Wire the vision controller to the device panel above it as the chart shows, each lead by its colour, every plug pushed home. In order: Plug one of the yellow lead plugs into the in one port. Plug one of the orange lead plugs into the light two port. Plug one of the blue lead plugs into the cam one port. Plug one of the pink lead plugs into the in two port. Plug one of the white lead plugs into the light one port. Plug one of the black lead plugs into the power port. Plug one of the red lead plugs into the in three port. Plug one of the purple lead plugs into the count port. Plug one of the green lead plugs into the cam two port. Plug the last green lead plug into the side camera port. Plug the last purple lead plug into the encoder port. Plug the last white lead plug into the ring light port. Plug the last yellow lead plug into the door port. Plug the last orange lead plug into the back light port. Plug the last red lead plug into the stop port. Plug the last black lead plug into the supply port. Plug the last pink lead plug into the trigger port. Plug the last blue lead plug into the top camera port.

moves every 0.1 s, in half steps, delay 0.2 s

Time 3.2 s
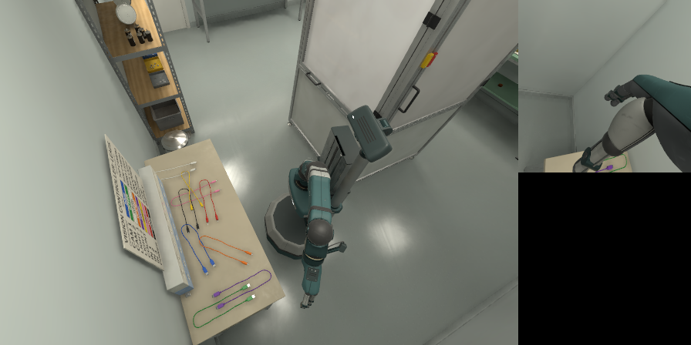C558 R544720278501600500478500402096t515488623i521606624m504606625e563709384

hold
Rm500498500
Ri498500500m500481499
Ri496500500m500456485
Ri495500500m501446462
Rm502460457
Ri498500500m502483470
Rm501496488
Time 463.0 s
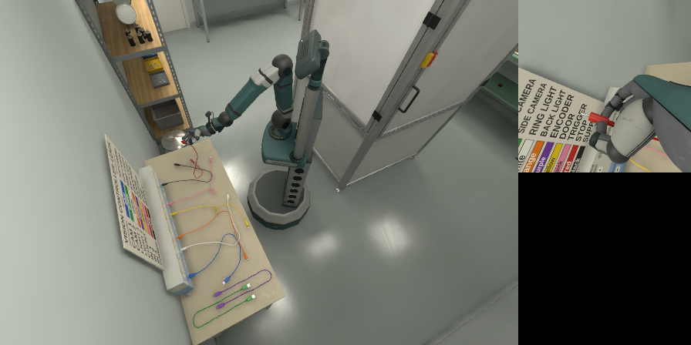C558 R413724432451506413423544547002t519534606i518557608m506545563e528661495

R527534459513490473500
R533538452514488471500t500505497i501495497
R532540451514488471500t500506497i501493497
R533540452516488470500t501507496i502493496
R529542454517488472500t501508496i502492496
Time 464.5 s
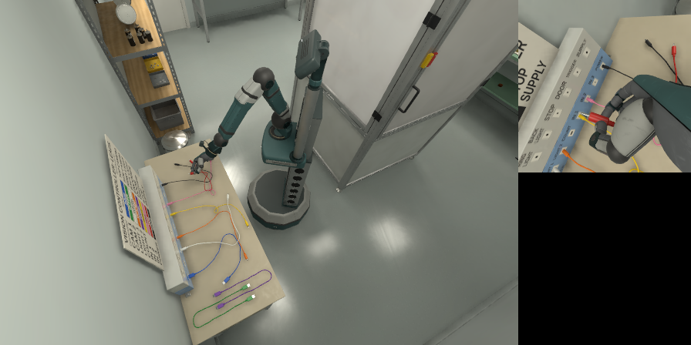C558 R415768414466534412439563548002t519534606i519557608m506545563e503669478

R442576512503510486500t501509495i502491495
R441572508507510480500
R438570507511510474500i502491495
R439566505512508471500
R441562502511508474500
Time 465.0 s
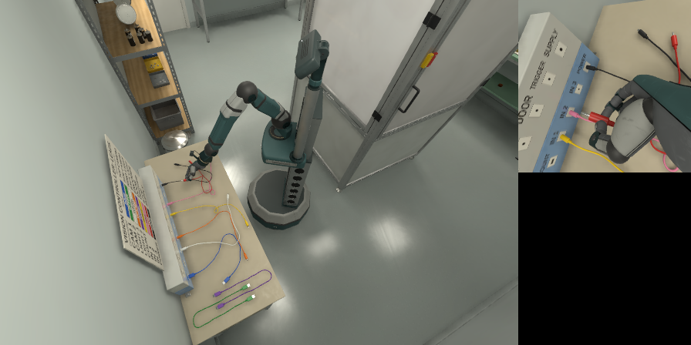C558 R400789416463543417453568556001t520534606i519556608m506545563e486682471

R444558501510508477500
R449552497508506482500
R453546495507504486500
R459538495505502491500
R465530493502502495500
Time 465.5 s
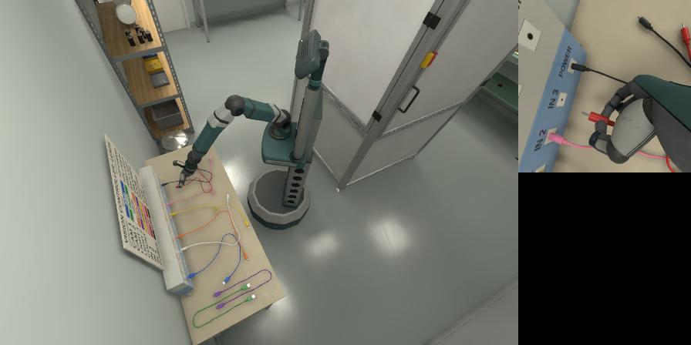C558 R386804415469557424471571565001t520534606i519556608m506545563e473697466

R473522491
R480516493t500508496
R484512493t500506497i501494497
R488510496t500504498i500496498
hold
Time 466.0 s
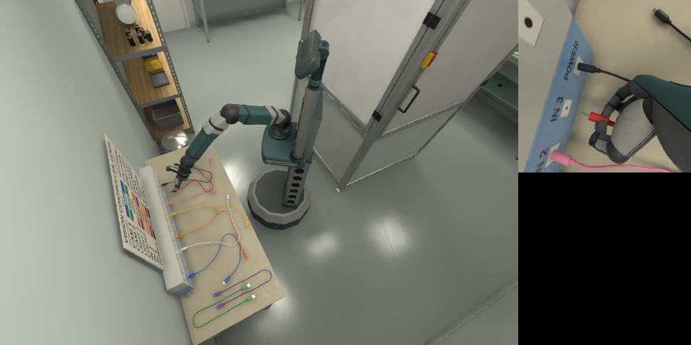C558 R379810413469558425473571566002t520534606i519556608m506545563e468705464

hold
hold
hold
hold
hold
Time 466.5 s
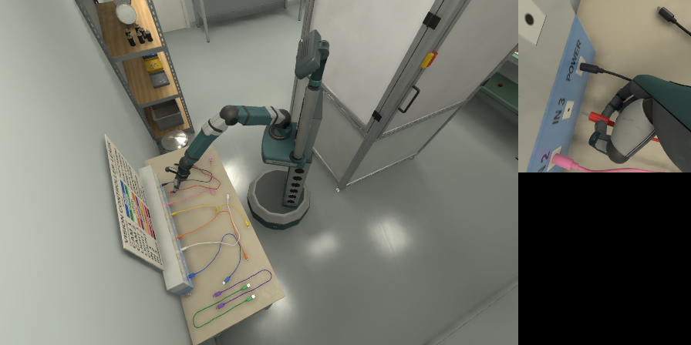C558 R378811413469558425473571566002t520534606i518557608m506545563e467706464

R488498496506492498500i501494498
R478496494511484496500t500508496i502492496m500500501
R483498494509488496500i502491495
Rt500509496
R500498500m500500499
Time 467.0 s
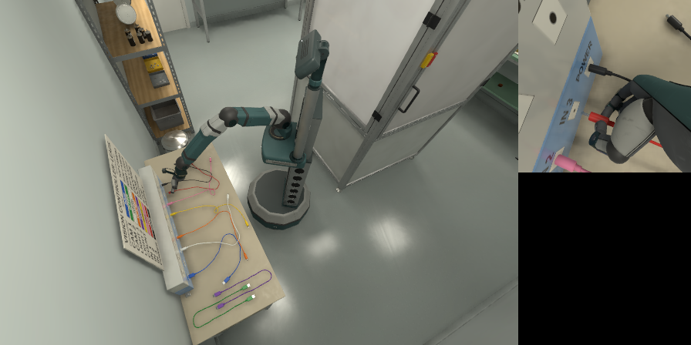C558 R376811412476563426470568567002t520534606i519556608m506545563e465710464

hold
hold
hold
R495500498
R489502494501502497500
R486502493
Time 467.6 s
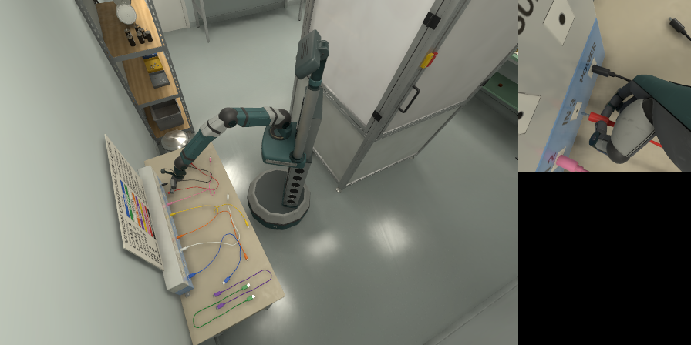C558 R375811411476563426469567567001t519534606i519556608m506545562e465710463

R489500494
R495498498
hold
R497498499
Rt501511494i502489494
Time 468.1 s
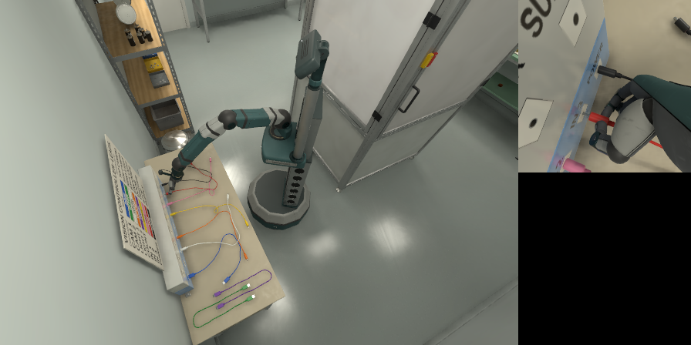C558 R373811410476563426471568568001t519534606i519556608m506545562e464713463

Rt501514492i502487492
R495498498t501515491i501484490
R492496497t502517490i500482487
R491498495t503519489i503481486
R490500496i504482487
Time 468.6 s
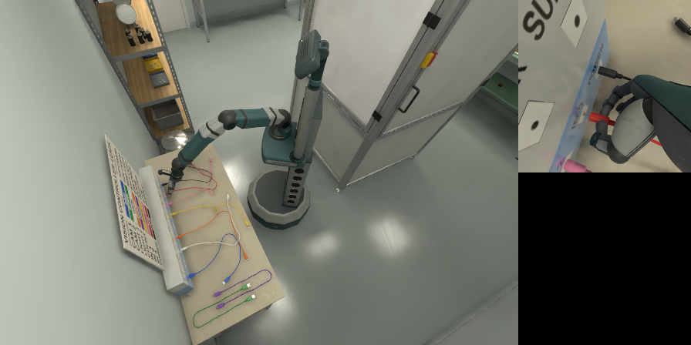C558 R372811410476563426471568568001t518535606i519556608m506545562e464714463

R487500494
R489502494
R490500496
hold
hold
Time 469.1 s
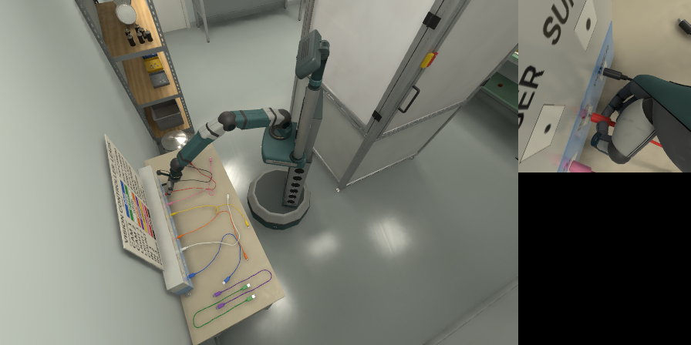C558 R371811409476563426471568568001t517535606i519556608m506545562e463716462

hold
hold
hold
R491500495
R489500494
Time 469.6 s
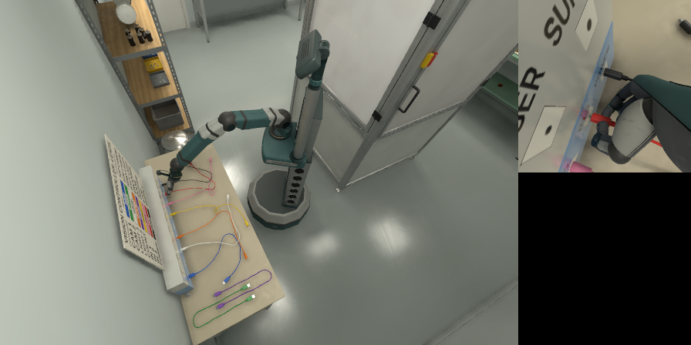C558 R371811409476563426471568568001t517535606i518556608m506545562e463715462

hold
hold
R494500496500500500500
R495500498
R496500495
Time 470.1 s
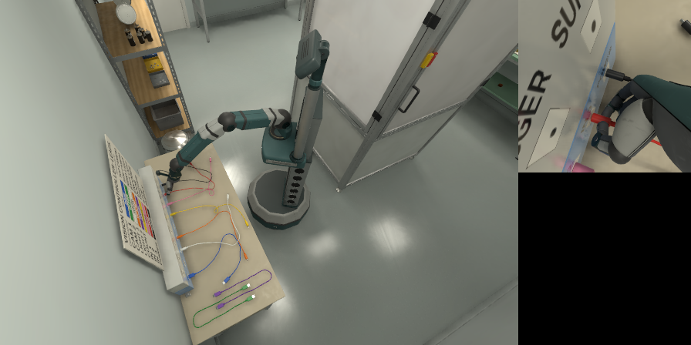C558 R370811409476563426471568568001t517535606i519556608m506545562e463716462

hold
hold
R497500499
R500500500
Rt505519489
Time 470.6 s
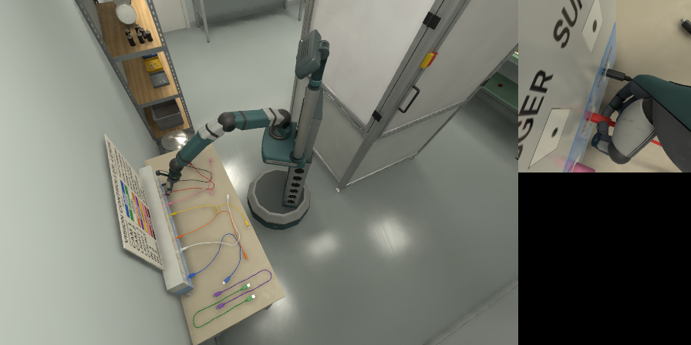C558 R370811409476563426471568568001t517535606i518556608m506545562e463716462

R500500500
hold
hold
Rt502510495i502490495
Rt499500500i500499500
Rt500498500i500502500
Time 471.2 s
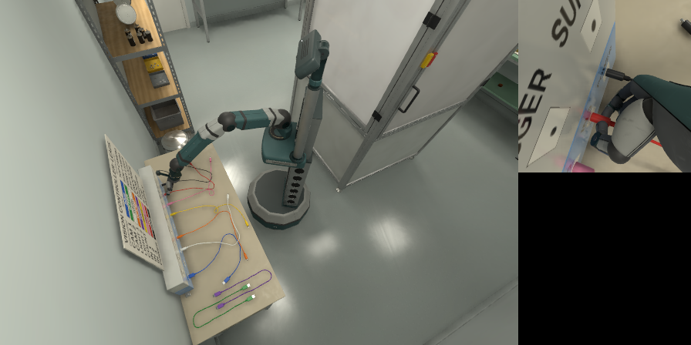C558 R370811409476563426471568567001t518535606i519556608m506545562e463716462

Rt500496500i499504499
Rt500490500i499511499m500499503
Rt499489500i498514499m500499507
Rt499494500i499508500m500498507
Rt500499500m500500506
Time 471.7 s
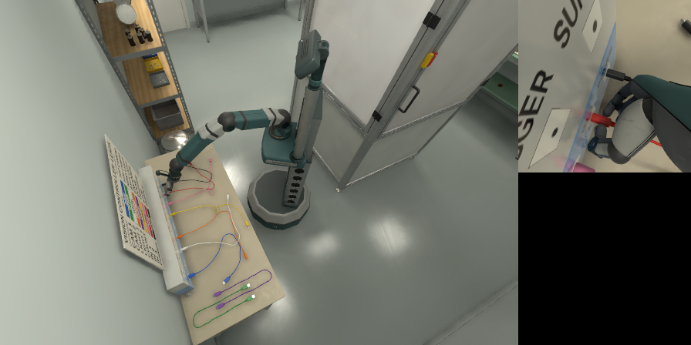C558 R370811409476563426471568568016t517525606i517568608m506544566e463716462

Ri500499500m500500505
hold
Rm500500502
R503500501m500501502
hold
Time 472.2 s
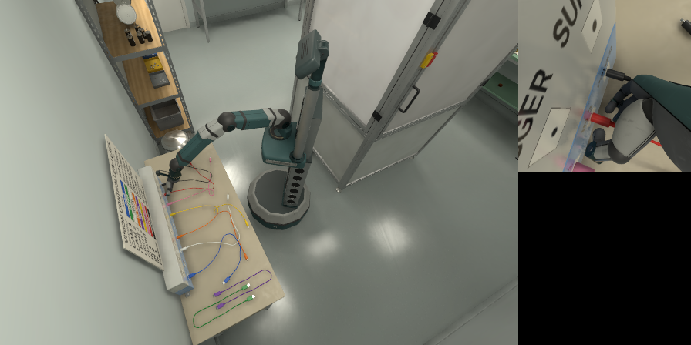C558 R370811409476563426471568568018t517524606i517570608m506543573e463716462

R503498501
R503490507m500500501
R507478517
R511472522500502500500
R511472523m500500499
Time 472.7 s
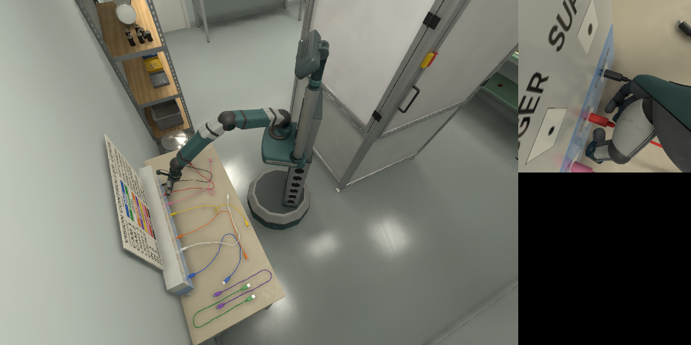C558 R371809411476563426471568568018t517524606i517570608m506544575e464713463

R507480519500502500500
R504490509
hold
hold
hold
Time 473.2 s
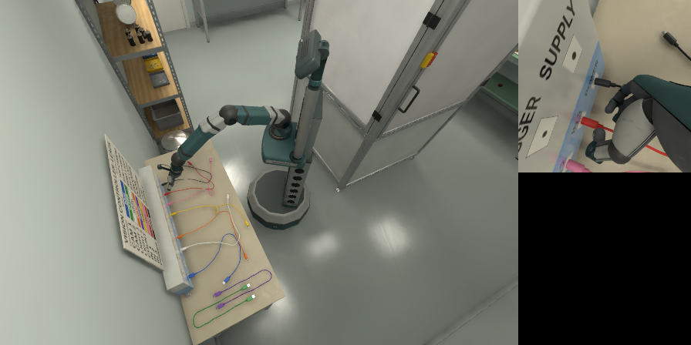C558 R373804414475563427472568568018t517524606i517569608m506544574e466707465

hold
hold
R499500503
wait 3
R516482496504488505500
R536464492508474510500
R555450491513458516500
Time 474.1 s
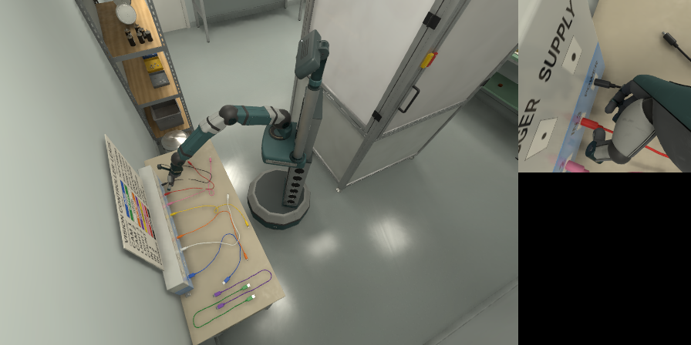C558 R373804414475563427471567568018t517524606i517569608m506544574e467706466

R568446488518444523500
R575448483522432528500
R578456480527428530500
R580468479528428532500
R580478479527432530500
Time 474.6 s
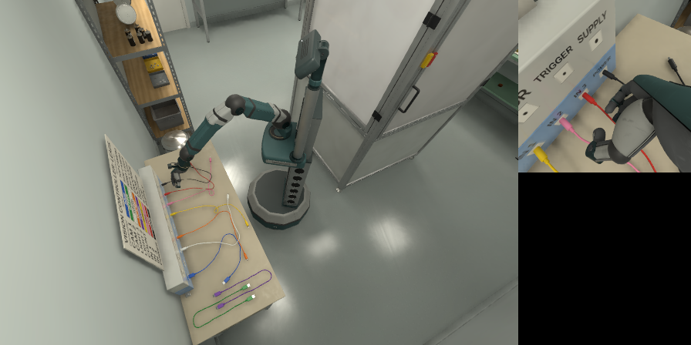C558 R390792412497572431429547552018t517524606i517569608m506544574e479688468

R570488481521446526500
R556496484516460519500
R532500489508478510500
hold
hold
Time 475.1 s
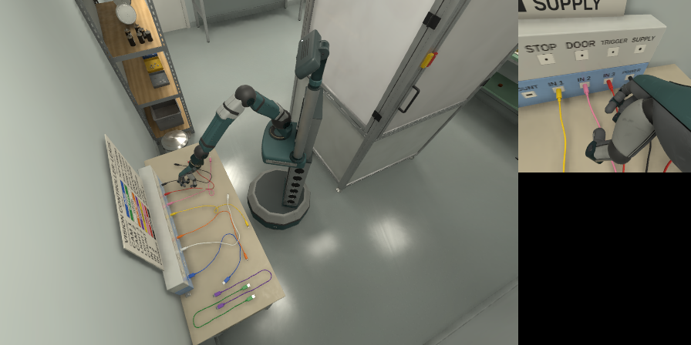C558 R408788409509585448403520516018t517524606i517569608m506544574e488681469

hold
R500500500500500500500
hold
B501500503
B504500511
B509500522
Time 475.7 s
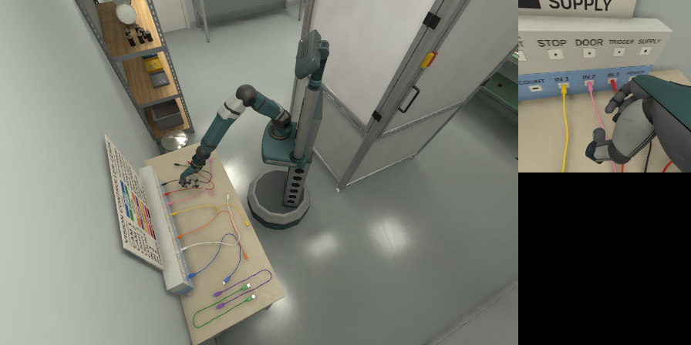C558 R409788408509585449403519515018t517524606i517569608m506544574e488681469

B515500532
B519501539
R500500500 B523501547
B527501554
R501500497 B530501560
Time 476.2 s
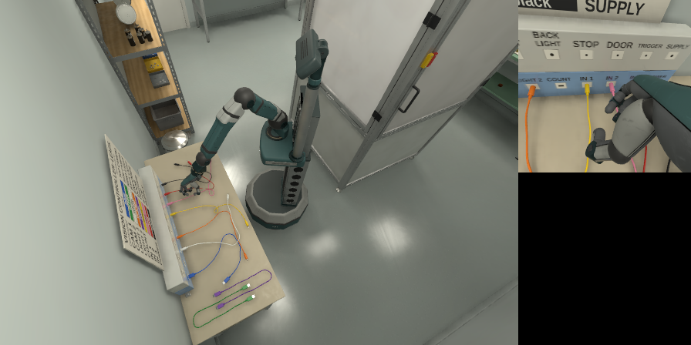C558 R414788391516585450402519502018t517524606i517569608m506544574e484681460

B532501566
B533501570
B534502573
B534502575
B533501573
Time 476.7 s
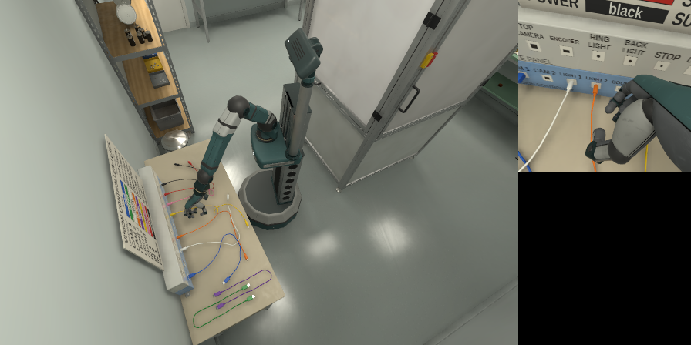C558 R429788359528585456405519476018t517524606i517569608m506544574e479681444

B531501568
B529501566
B527501560
B523501551
B518500541
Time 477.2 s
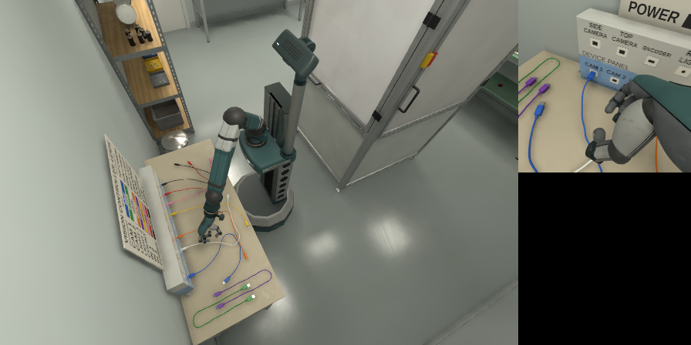C558 R452788333539585465415519452018t517524606i517569608m506544574e477681428

R501498502 B513500532
B508500522
R498500501 B504500512
hold
hold
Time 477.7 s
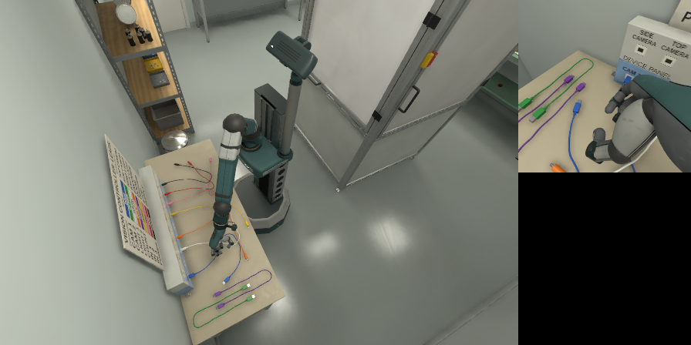C558 R464788323543585470421519442018t517524606i517569608m506544574e478681422

hold
R496500484500488511500 B500500500
R492500469498472522500
R487504451497458536500
R488508442495446547500
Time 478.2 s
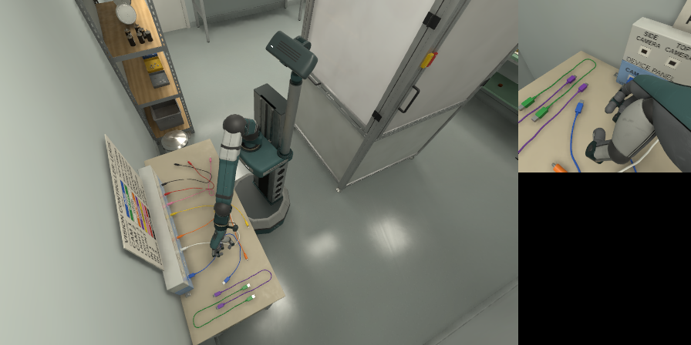C558 R464788321540587472424515437018t517524606i517569608m506544574e477682420

R489512440494440554500
R490516442495438558500
R491522445495438562500
R493526451494440565500
R494528453494442565500
